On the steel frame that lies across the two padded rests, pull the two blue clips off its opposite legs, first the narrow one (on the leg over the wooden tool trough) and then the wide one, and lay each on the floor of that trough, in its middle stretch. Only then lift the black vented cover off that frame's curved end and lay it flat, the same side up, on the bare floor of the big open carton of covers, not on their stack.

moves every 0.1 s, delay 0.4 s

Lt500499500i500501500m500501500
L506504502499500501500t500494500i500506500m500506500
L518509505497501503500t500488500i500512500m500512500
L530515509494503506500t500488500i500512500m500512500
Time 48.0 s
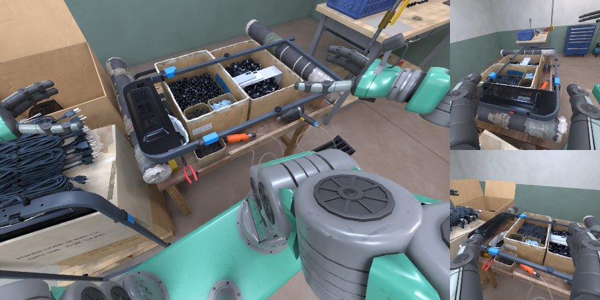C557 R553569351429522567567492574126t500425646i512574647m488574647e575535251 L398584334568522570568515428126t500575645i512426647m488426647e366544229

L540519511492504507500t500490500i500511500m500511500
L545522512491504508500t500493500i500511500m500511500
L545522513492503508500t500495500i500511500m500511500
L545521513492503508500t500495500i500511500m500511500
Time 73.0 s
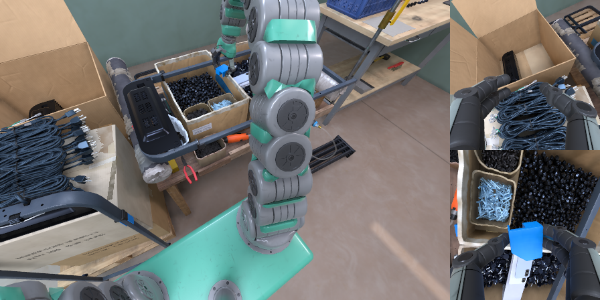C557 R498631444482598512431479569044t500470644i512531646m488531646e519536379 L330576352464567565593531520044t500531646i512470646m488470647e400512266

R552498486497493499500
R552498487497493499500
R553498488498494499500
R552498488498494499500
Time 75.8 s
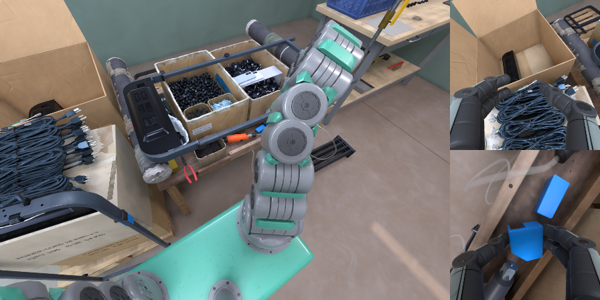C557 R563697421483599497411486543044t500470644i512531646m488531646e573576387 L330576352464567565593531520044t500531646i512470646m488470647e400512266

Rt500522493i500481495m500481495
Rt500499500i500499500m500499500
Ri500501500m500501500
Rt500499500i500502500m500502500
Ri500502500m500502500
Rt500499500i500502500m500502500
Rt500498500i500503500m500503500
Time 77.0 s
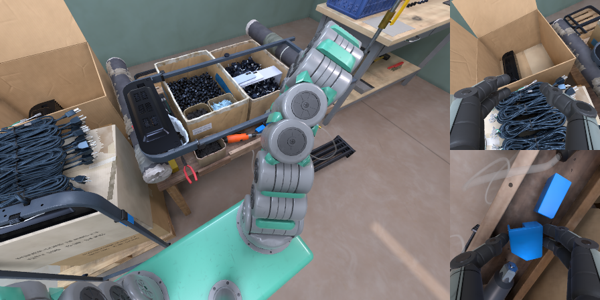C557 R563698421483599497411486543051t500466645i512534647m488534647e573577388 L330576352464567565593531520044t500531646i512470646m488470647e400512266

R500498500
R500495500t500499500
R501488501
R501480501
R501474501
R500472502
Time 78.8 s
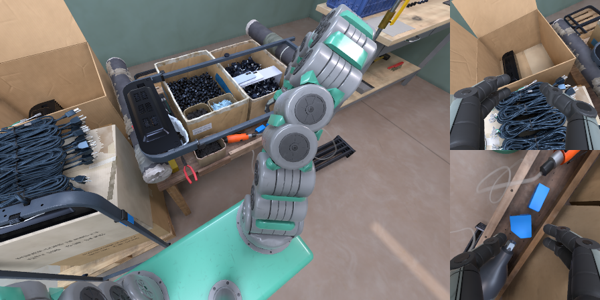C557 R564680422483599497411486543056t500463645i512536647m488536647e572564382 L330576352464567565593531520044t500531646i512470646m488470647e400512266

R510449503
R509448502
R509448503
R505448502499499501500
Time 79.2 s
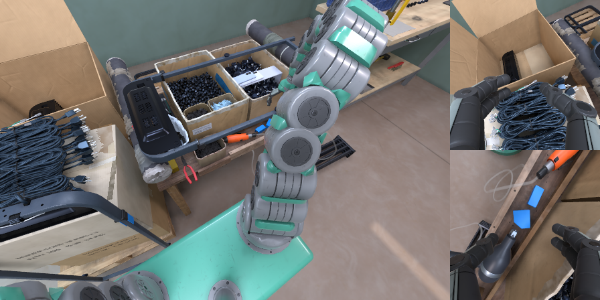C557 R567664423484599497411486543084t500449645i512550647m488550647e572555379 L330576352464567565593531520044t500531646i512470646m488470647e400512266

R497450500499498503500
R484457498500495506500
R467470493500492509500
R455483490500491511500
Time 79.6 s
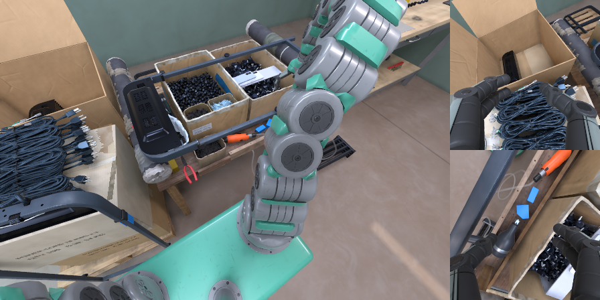C557 R571641424483599498411486543086t500448645i512551647m488551647e572543372 L330576352464567565593531520044t500531646i512470646m488470647e400512266

R451493490500490512500
R449499490500490512500
R448501489500490512500
R448501489501490512500
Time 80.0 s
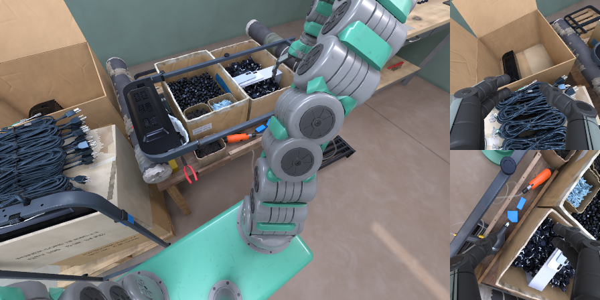C557 R561625422474597496409477535086t500448645i512551647m488551647e570535367 L330576352464567565593531520044t500531646i512470646m488470647e400512266

R449501490501490512500
R449500489501490512500
R449501488501491512500
R448502489500491512500
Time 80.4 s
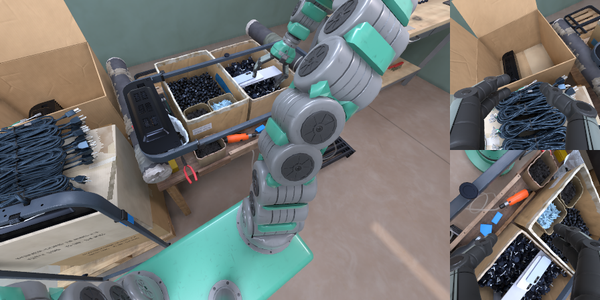C557 R538624417459591492410462521086t500448645i512551647m488551647e567534365 L330576352464567565593531520044t500531646i512470646m488470647e400512266

R449502489500491511500
R449503489501491511500
R449503490501491511500e485511509
R448504490501492511500
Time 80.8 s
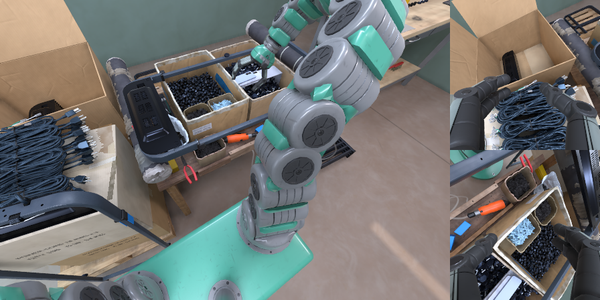C557 R519624413447584487415448510086t500448645i512551647m488551647e564537365 L330576352464567565593531520044t500532646i512470646m488470647e400512266

R449504489501492510500
R449503488501492510500
R449504489501492510500
R449504489501492510500
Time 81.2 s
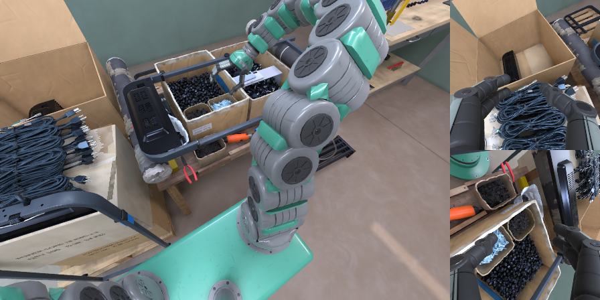C557 R496624408437575480424435498086t500448645i512551647m488551647e557542369 L330576352464567565593531520044t500531646i512470646m488470647e400512266

R450505490501492510500
R449505490501492510500
R449506489501493509500
R453505490500494509500
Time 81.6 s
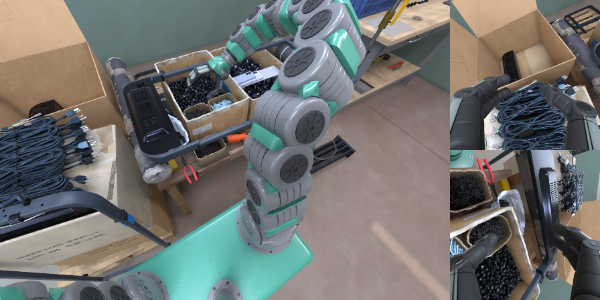C557 R473626403430565472435425488086t500448645i512551647m488551647e548549374 L330576352464567565593531520044t500531646i512470646m488470647e400512266

R461504492500494508500
R475502495501496505500
R489500498
hold
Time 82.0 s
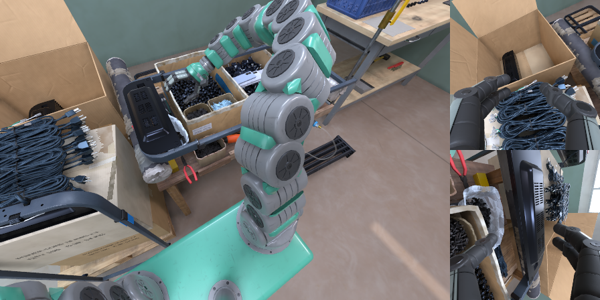C557 R448628397425554463450416479086t500448645i512551647m488551647e536556379 L330576352464567565593531520044t500531646i512470646m488470647e400512266

hold
hold
hold
R495505497t500506500i500497500m500497500
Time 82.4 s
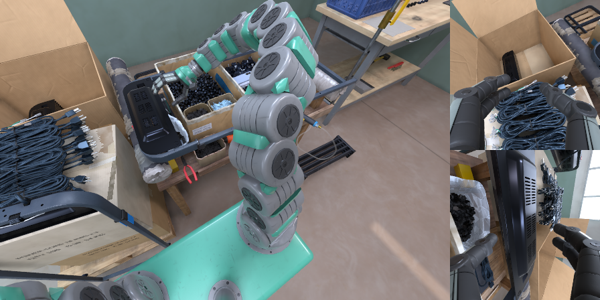C557 R439629395424550459456413476086t500448645i512551647m488551647e528561382 L330576352464567565593531520044t500531646i512470646m488470647e400512266

R489511494t500508500i500495500m500495500
R483516491
R480519489t500502500i500495500m500495500
R480518488i500495500m500495500
R481516490t500495500i500499500m500499500
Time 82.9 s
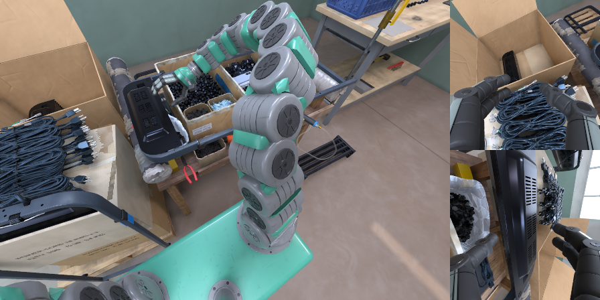C557 R438629395423550460456413476085t500449645i512551647m488551647e527562382 L330576352464567565593531520044t500531646i512470646m488470647e400512266

R482513491t500505500i500495500m500495500
R486510492t500507500i500494500m500494500
R489507494t500501500i500498500m500498500
R492505496t500501500
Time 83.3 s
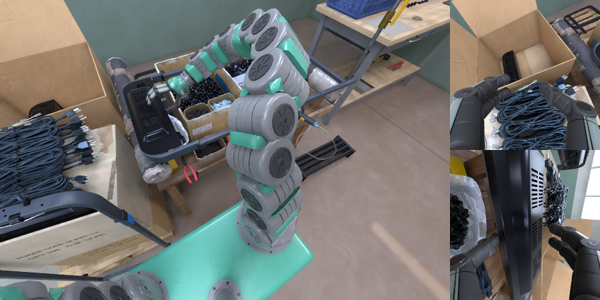C557 R429637390424550460456414476074t500454645i512544647m488544647e522566383 L330576352464567565593531520044t500531646i512470646m488470647e400512266

R496503499t500499500
R499501500
hold
hold
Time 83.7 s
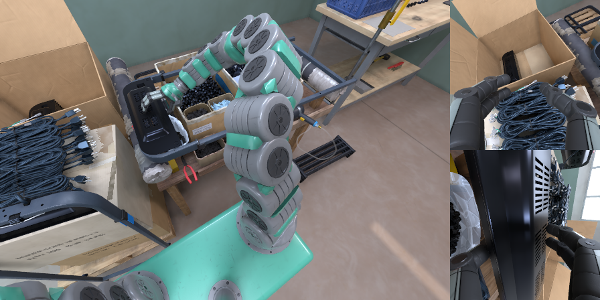C557 R423642387424550459456413476067t500457645i512540647m488540647e517569383 L330576352464567565593531520044t500531646i512470646m488470647e400512266

R500498500499500501500t500505500i500495500m500495500
R500496500498500503500
R500493500498500504500t500505500i500495500m500495500e503501502
R500492500498500504500t500505500i500495500m500495500e503499503
R500492500498500505500t500505500i500495500m500495500e503501503
R500492500498500505500t500501500i500495500m500495500e504503503
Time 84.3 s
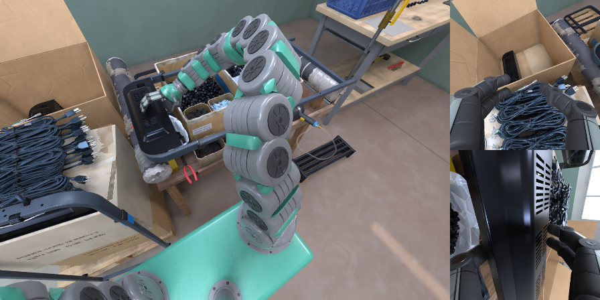C557 R423642387423550460456413477068t500457645i512541647m488541647e516570383 L330576352464567565593531520044t500531646i512470646m488470647e400512266

R500491500497500505500t500499500i500495500m500495500
R500489500497500505500i500495500m500495500
R500491500498500505500i500495500m500495500
R499493500498500505500i500495500m500495500e502503503
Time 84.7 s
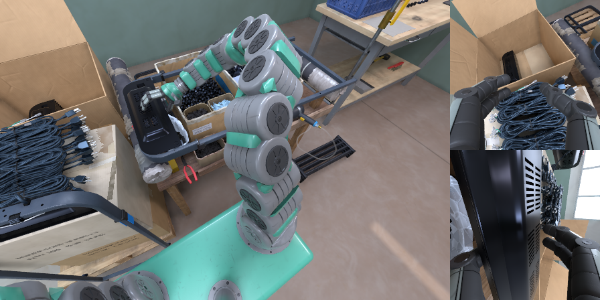C557 R423639386420543458462410480055t500462646i512535647m488535647e518570384 L330576352464567565593531520044t500531646i512470646m488470647e400512266

R499494500497500505500i500495500m500495500e500503504
R499495500497500505500i500495500m500495500e500504504
R499495500497500505500i500495500m500495500e501505503
R499494499497500505500i500495500m500495500e501505503
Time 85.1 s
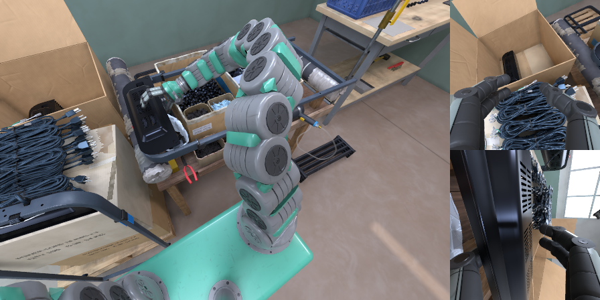C557 R423635386417535457469406484051t500461646i512529647m488529647e520573384 L330576352464567565593531520044t500531646i512470646m488470647e400512266

R500495499498500505500i500495500m500495500e500504503
R500497499498499504500i500495500m500495500e499503503
R500498500i500495500m500495500
Ri500495500m500495500
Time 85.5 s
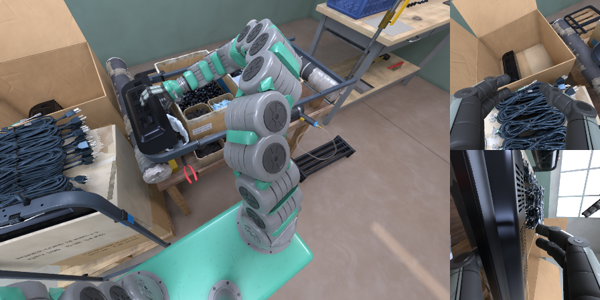C557 R422632386415527455476404488045t500461646i512523647m488523647e520574386 L330576352464567565593531520044t500531646i512470646m488470647e400512266

Ri500495500m500495500
Ri500495500m500495500
Ri500495500m500495500
Ri500495500m500495500
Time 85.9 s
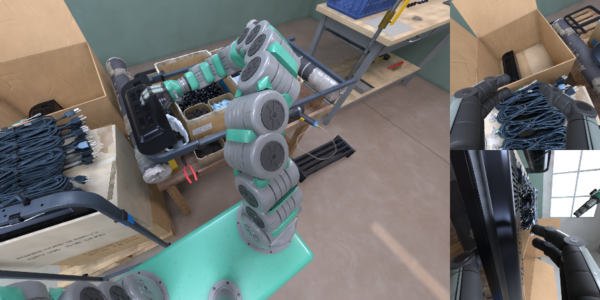C557 R422630386414520454482402490040t500461646i512518647m488518647e520576387 L330576352464567565593531520044t500531646i512470646m488470647e400512266

Ri500494500m500494500
Ri500494500m500494500
Rt500501500i500499500m500499500
Rt500512498i500493496m500493496
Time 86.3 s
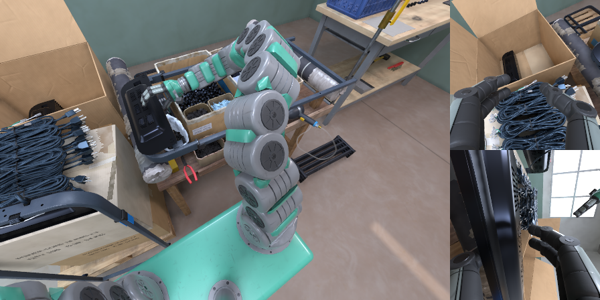C557 R422630386414520454482402490034t500461646i512512647m488512647e520576387 L330576352464567565593531520044t500531646i512470646m488470647e400512266

Rt500527492i500484490m500484490
Rt500540484i500474483m500474483
Rt500534484i500477485m500477485
Rt500527487i500474485m500474485
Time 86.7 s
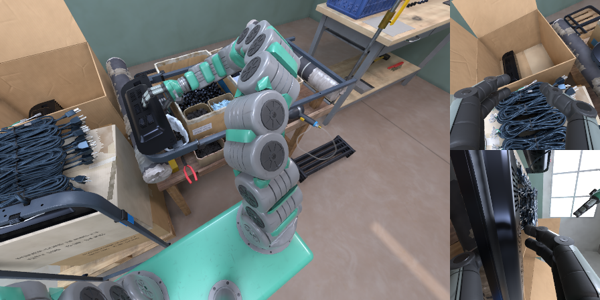C557 R422630386414520454482402490028t500461646i512506647m488507647e520576387 L330576352464567565593531520044t500531646i512470646m488470647e400512266

Rt500522490i500472483m500472483
hold
R501502500
R500496500
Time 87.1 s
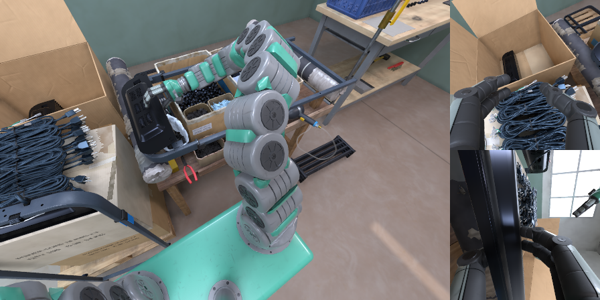C557 R422630386413520454483402491000t500484639i512499642m488499642e520576387 L330576352464567565593531520044t500531646i512470646m488470647e400512266

R500488500
R501473501
R501460502
R499452504500501499500t500525488
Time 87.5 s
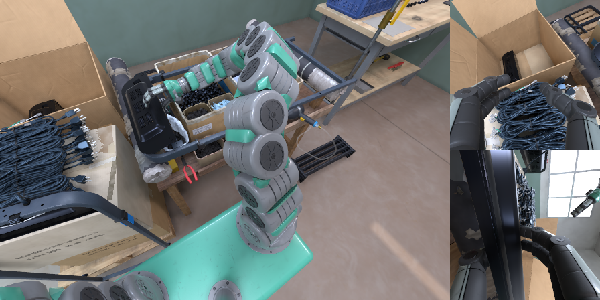C557 R422629386413518454484402492000t500484640i512498643m488498643e520577387 L330576352464567565593531520044t500531646i512470646m488470647e400512266

R496451509498502501500
R489459521494503502500
R483470532490504504500
R478480539488505505500
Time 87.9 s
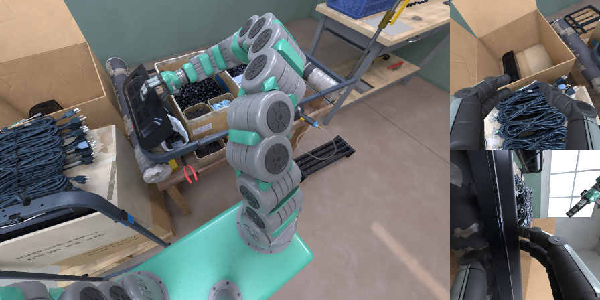C557 R422618386414520454482402491000t500483641i512496643m488495643e521568384 L330576352464567565593531520044t500531646i512470646m488470647e400512266

R477486542488506506500
R476491544487507506500
R475494545487508506500
R475495546487508506500i500475481m500475481e468529516
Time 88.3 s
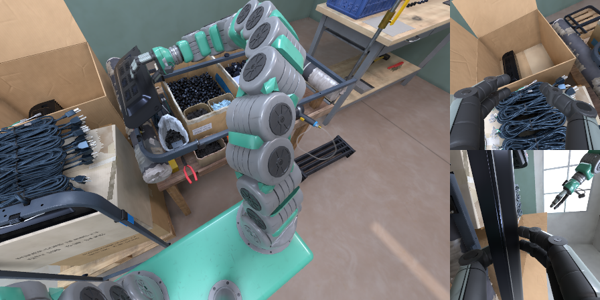C557 R418602393412516456483401497000t500483641i512496643m488495643e518562384 L330576352464567565593531520044t500531646i512470646m488470647e400512266

R476494546486508506500
R476495546486507506500
R476495545487507506500
R476494546487508506500
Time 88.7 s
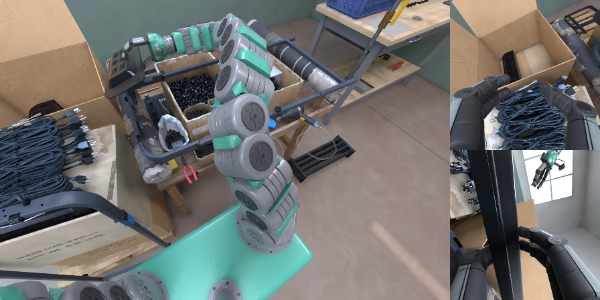C557 R407595414407501463492402518000t500482641i512496643m488495643e504572391 L330576352464567565593531520044t500531646i512470646m488470647e400512266

R477494545487508506500 L501499501500501501500
R480497537488507505500 L507498505500503504500
R485497529491506504500t500524489i500474480 L516498510501504507500
R492498517495504503500 L524497514501506511500
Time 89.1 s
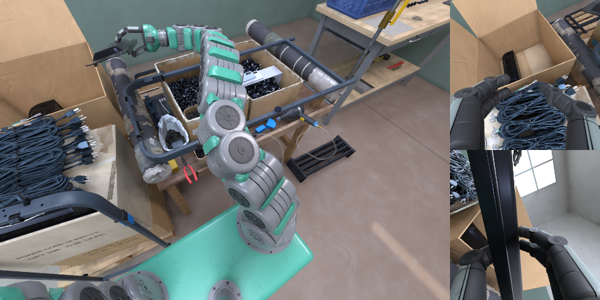C557 R396592434405488473501407537000t500482641i512495643m488495643e490585398 L330576352464567565593531520044t500531646i512470646m488470647e400512266

L530497517501508514500
R501501502 L531494518501509515500
L531494518501509515500
L531497518501509515500
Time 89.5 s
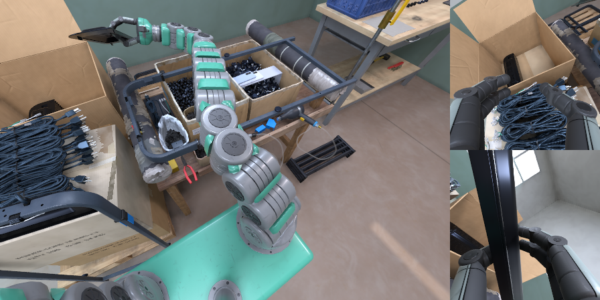C557 R388589448404479482510414550000t500482641i512495643m488495643e481597404 L332575354462565566592535517044t500531646i512470646m488470647e403512266

L531496519502509515500
Rm500475480 L530495519502509515500
L530496518501509515500
L531495518501510515500
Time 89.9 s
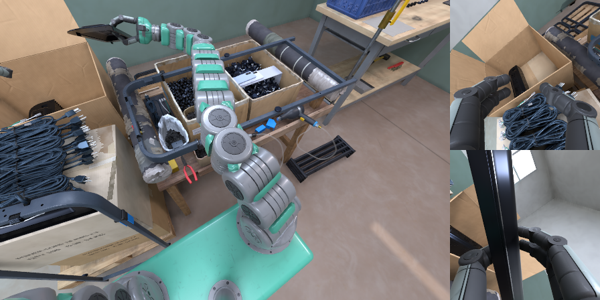C557 R387589451404477485513416552000t500482641i512495643m488495643e481598405 L346573362458555572583556506045t500531646i512470646m488470647e412512265

L531494519502510516500
L530496518502509515500
L530497518501509515500
L530495519501509515500
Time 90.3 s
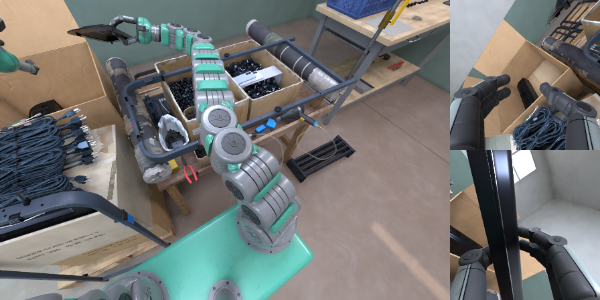C557 R387589451404477485513416552000t500482641i512495643m488495643e481598405 L360571370457544579568573497045t500532646i512470646m488470647e418514266

L530495519501509515500
Rt500524489i500474479m500474479 L530495518502509515500
L531496518502509515500
L530495518502509515500
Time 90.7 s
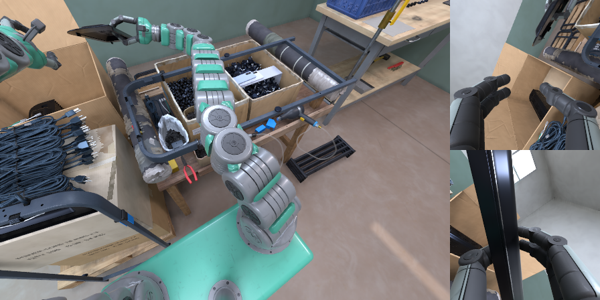C557 R387589451404477485513416552000t500482641i512495643m488495643e481598405 L373569379459532585548587490045t500532646i512470646m488470647e423516268

L529497518501509515500
L525497516501508513500
L519498512501506510500
L510500506500504505500
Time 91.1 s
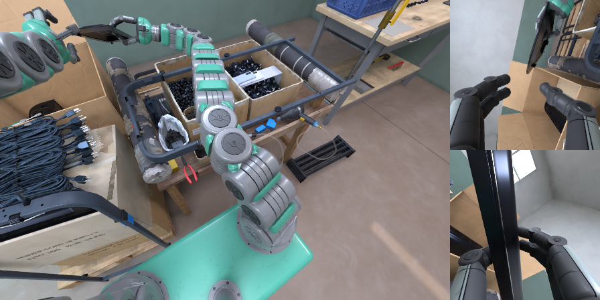C557 R387589451404477485513416552000t500482641i512495643m488495643e481598405 L385567386464523590529595487045t500532646i512470646m488470647e428518272

hold
L500500500
hold
L499501501t500497500i500503500m500503500
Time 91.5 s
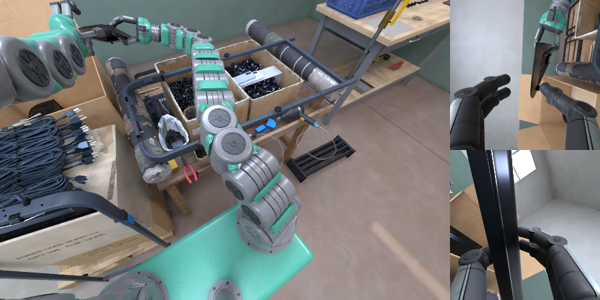C557 R387589452404477485513416552000t500482641i512495643m488495643e481598405 L397564394471514595505599487045t500532646i512470646m488470647e433520277

Rt500523490i500473478m500474478 L497505507t500495500i500505500m500506500
L495509514t500495500
L494510517t500495500i500505500m500506500
L494509516500500501500t500495500i500505500m500506500
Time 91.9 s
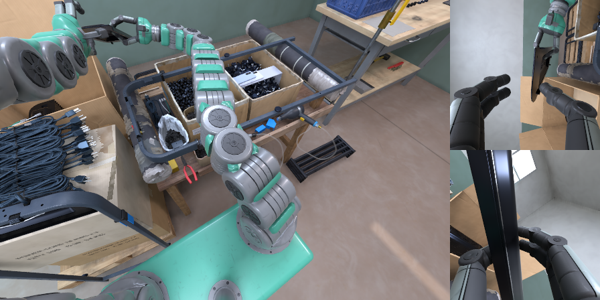C557 R387589451404477485513416552000t500482641i512495643m488495643e481598405 L398564394473514595504599486045t500532646i512470646m488470647e432520277

L494508516t500495500i500505500m500506500
L494508516499500501500t500495500i500505500m500506500
L496506510t500495500i500505500m500506500
Lt500495500i500505500m500506500
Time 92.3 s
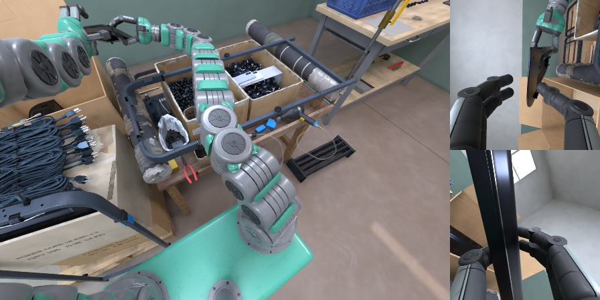C557 R387589451404477486513416552000t500482641i512495643m488495643e481598405 L396568399473515595504599486034t500526646i512475646m488476647e430522283

Lt500495500i500505500m500506500
Lt500495500i500505500m500506500
Lt500495500i500505500m500506500
Lt500495500i500505500m500506500
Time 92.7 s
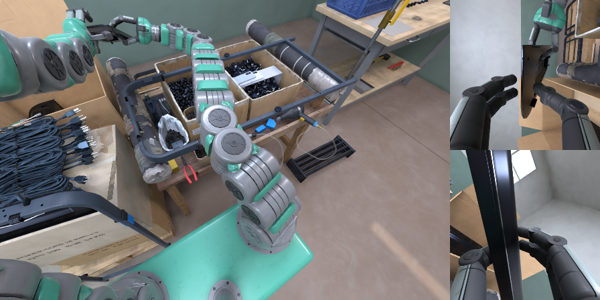C557 R387589451404477486513416552000t500482641i512495643m488495643e481598405 L394571405473515595503599485023t500521646i512480646m488482647e428525289

Lt500495500i500505500m500506499
Lt500495500i500505500m500505499
Lt500499500i500505500m500501500
Li500505500
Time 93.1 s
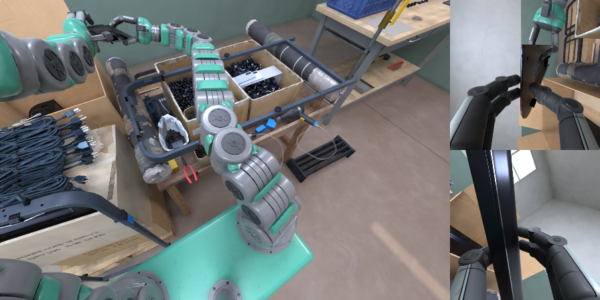C557 R387589451404477485513416552000t500482641i512495643m488495643e481598405 L394571405473515595503599485011t500515646i512485646m488488647e428525289

Ri500473477m500473478 Lt500498499i500501500m500502499
Lt500482491i500511494m500514493
Lt500468480i500522487m500525486
Lt500461470i500530481m500532479
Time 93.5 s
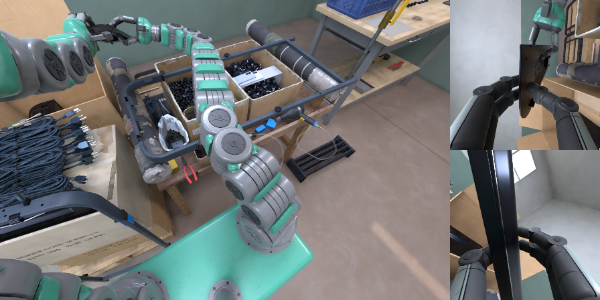C557 R387589451404477485513416552000t500482641i512495643m488495643e481598405 L394571405473515595503599485002t500511646i512491647m488493647e428525289

Lt500463471
Lt500464473m500532479
Rt500517494i500478483m500479484 Li500530481
R500501501t500506498i500492495m500492495
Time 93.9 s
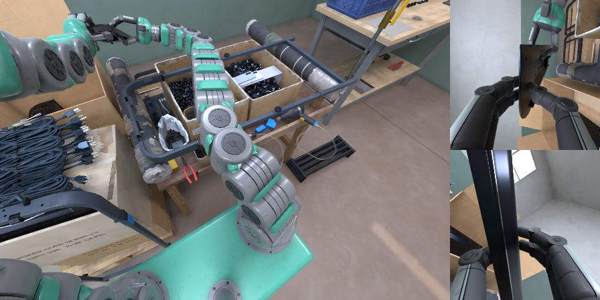C557 R387589451404477485513416552000t500482641i512495643m488495643e481598405 L394571405473516595503599485000t500507644i512493646m488494646e428525289

R501502500t500499500i500501500m500501500
R501502500t500499500i500501500m500501500
R501502500t500499500i500501500m500502500
R501503499t500498500i500502499m500502499
R501503499t500494501i500508500m500508500
R500502499t500484503i500522502m500521503
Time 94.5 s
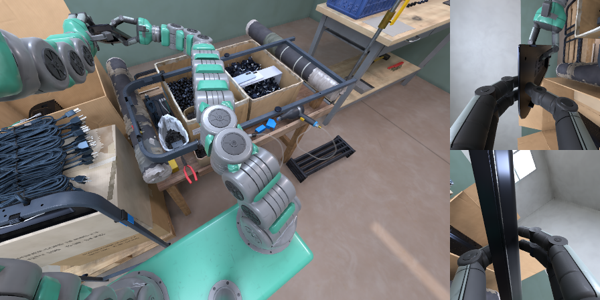C557 R387589451404477486513416552000t500480642i512497644m488496643e481598405 L394571406473516595503599485000t500507644i512493646m488494646e428525289

R501502499t500474502i500531503m500531503
R501502499t500470501i500532503m500532503
R501503499t500474500i500528501m500529501 Lt500466474i500531480
R501503499t500480500i500524501m500524501
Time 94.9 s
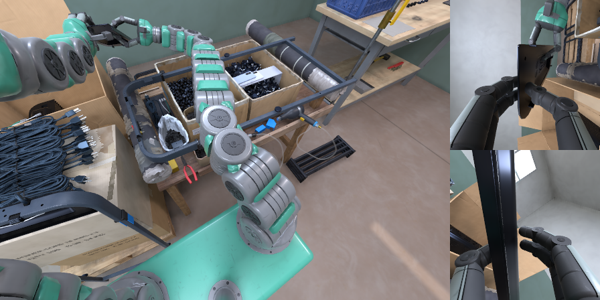C557 R388590451404476486513416552009t500475643i512501643m488501643e481598404 L394571405473516595503599484000t500507644i512493646m488494646e428525289

R503503499t500487500i500520500m500521500
R509503500t500493501
R517504500i500507499
R526502501t500500501 Lt500466476i500531479m500533478
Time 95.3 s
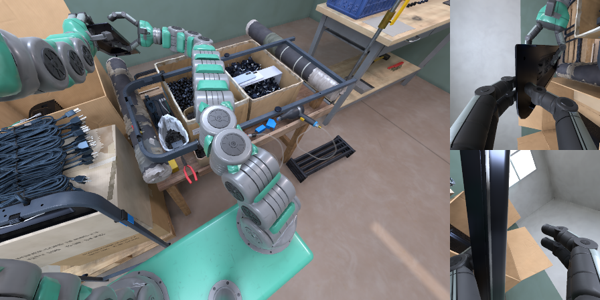C557 R388591450404476485513416552077t500443645i512537647m488536647e481598404 L394571405473516595503599484000t500507644i512493646m488494646e428525289

R532500503t500501500
R536499505t500502500i500501500 L500500500501500500500
R535499504t500502500
R530499503t500502500
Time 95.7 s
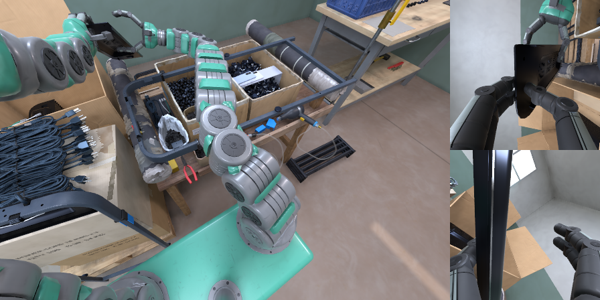C557 R393593450404476486513416552103t500433646i512553647m488553647e484598404 L394571405473516595503599484000t500506643i512493646m488493647e428525289

R522500502t500503500
R512501502t500503500
R504501501t500504500
Rt500504500 Lt500467477i500532478m500534477
